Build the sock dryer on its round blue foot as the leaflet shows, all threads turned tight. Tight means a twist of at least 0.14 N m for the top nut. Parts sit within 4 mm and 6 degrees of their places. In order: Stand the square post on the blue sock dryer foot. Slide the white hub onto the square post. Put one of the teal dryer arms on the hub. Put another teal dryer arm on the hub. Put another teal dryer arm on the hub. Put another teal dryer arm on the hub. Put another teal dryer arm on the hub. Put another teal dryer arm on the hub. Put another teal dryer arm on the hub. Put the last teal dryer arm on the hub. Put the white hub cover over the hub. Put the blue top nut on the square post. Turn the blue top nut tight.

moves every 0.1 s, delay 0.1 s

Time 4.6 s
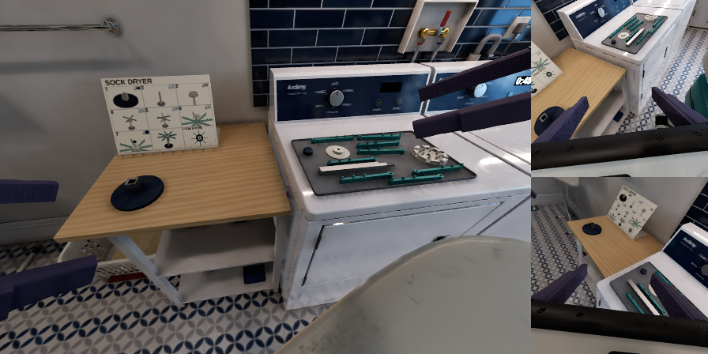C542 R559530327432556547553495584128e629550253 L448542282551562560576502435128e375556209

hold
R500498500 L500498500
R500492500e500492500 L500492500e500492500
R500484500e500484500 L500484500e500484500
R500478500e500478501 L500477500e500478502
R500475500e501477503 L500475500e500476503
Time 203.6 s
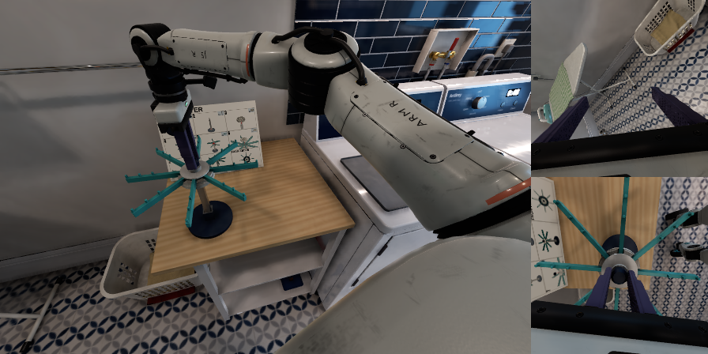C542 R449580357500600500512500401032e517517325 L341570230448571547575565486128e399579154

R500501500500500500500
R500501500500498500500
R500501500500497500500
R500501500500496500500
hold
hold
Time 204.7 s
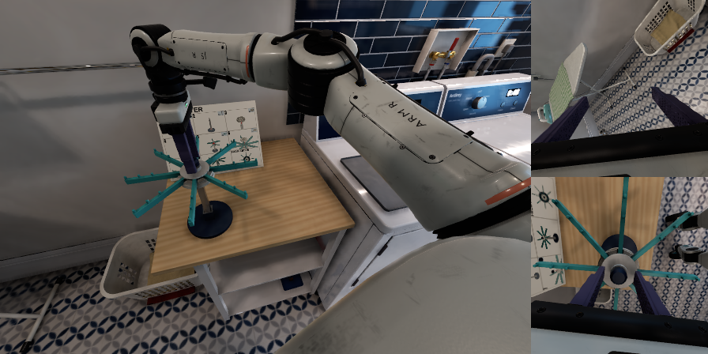C542 R449581357500600500517500401060e517517325 L341570230448571547575565486128e399579154

hold
R500499500
R500494500
R500487500
R502478498502500502500
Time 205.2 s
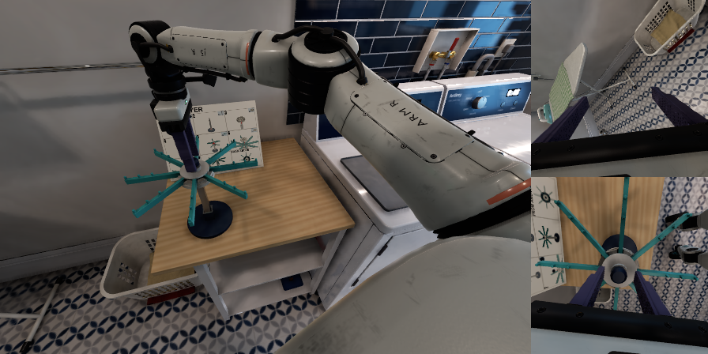C542 R449578357500600500517500401060e517516325 L341570230448571547575565486128e399579154

R505472496504500503500
R509472493506500506500
R512476489508500510500
R515477486510500512500
R517477484511500513500
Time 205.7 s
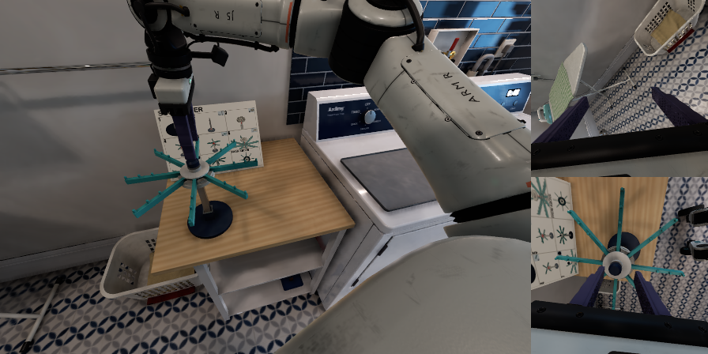C542 R454565353488599512516514402060e532507328 L341570230448571547575565486128e399579154

R515480485510500511500
R511483487508499509500e533474487
R508485488507499507500e526452469
R509486490506500506500e521448460
R509488493505500506500e516459463
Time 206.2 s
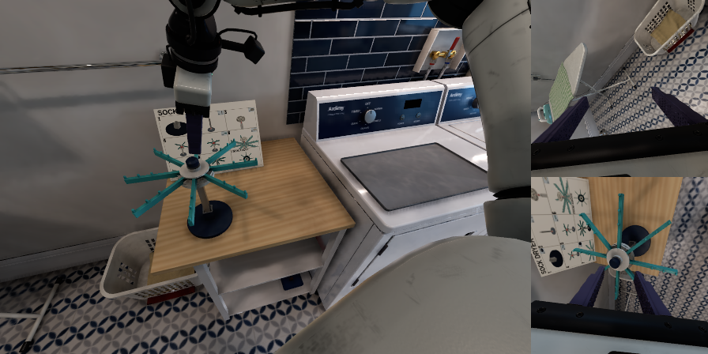C542 R460554346469591529512534407060e555491322 L341570230448571547575565486128e399578154

R507493496503500504500e510475475
Re503490490
hold
hold
hold
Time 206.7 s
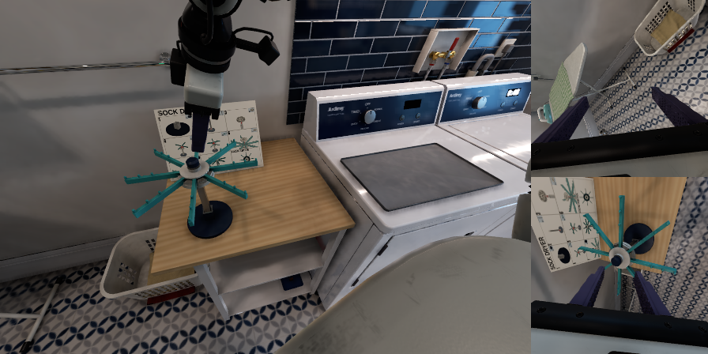C542 R463552344465588533510538408060e559480311 L341570230448571547575565486128e399579154

hold
hold
hold
hold
hold
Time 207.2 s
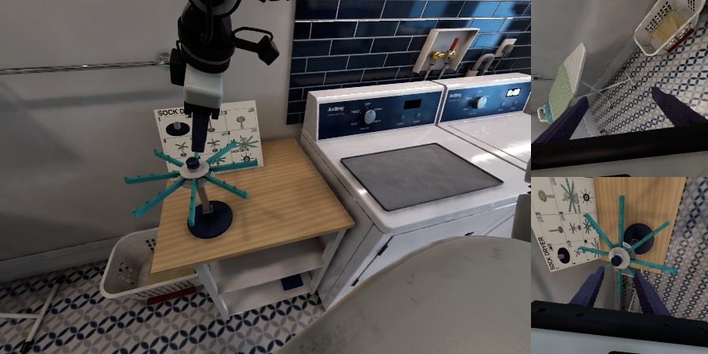C542 R463552344465588533510538408060e559480311 L341570230448571547575565486128e399579154

hold
hold
hold
hold
hold
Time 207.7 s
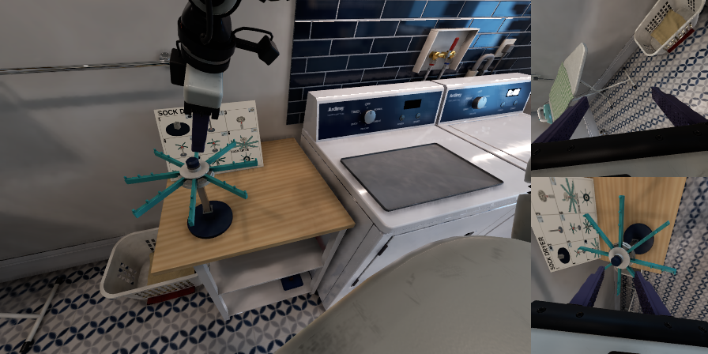C542 R463552344465588533510538408060e559480311 L341570230448571547575565486128e399579154

done
